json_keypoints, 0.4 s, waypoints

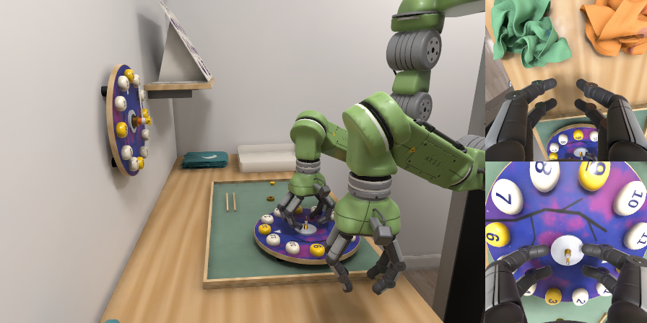R 440 20 52, 0 0 -100, 96 30 0, 44, tips 18 -30 131, 18 29 131, -18 31 131, -18 -29 131. L 431 339 122, 0 0 -100, 98 -18 0, 29, tips 19 23 147, 18 -23 146, -18 -23 146, -18 22 146. Base. Camera 643 784 463, -5 -96 -29, -100 6 -2
{"right": {"points": [440.0, 20.1, 172.3, 409.6, 10.5, 52.3, 470.4, 29.3, 52.3], "thumb": [18.3, -30.5, 131.1], "index": [18.4, 29.2, 130.9], "middle": [-18.4, 30.9, 131.0], "ring": [-18.4, -29.5, 130.9]}, "left": {"points": [431.6, 339.8, 242.3, 455.7, 335.0, 122.3, 407.2, 343.7, 122.4], "thumb": [18.6, 22.8, 146.6], "index": [18.4, -22.6, 146.4], "middle": [-18.4, -22.8, 146.5], "ring": [-18.4, 22.3, 146.4]}, "base": [0.0, 0.0, 0.000]}

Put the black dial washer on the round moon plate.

{"right": {"points": [428.6, -66.2, 183.3, 401.8, -71.2, 63.3, 455.7, -61.1, 63.3], "thumb": [18.3, -25.8, 129.8], "index": [18.4, 27.2, 130.5], "middle": [-18.4, 26.5, 129.9], "ring": [-18.4, -26.6, 129.6]}, "left": {"points": [430.9, 339.4, 242.7, 455.1, 334.5, 122.7, 406.7, 343.7, 122.7], "thumb": [18.6, 22.2, 146.5], "index": [18.4, -22.9, 146.5], "middle": [-18.4, -23.2, 146.6], "ring": [-18.4, 22.2, 146.3]}, "base": [-0.5, -0.3, 0.000]}
